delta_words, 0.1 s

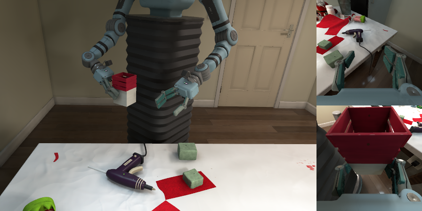R -157 390 986, 74 53 -41, -49 0 -87, 77. L 53 361 776, -64 44 -63, -73 -9 68, 78. Camera 485, 2 42 91, 100 -5 0

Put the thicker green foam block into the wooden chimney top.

R right 0 close 11 L right 9 down 3 near 10 ccw 6
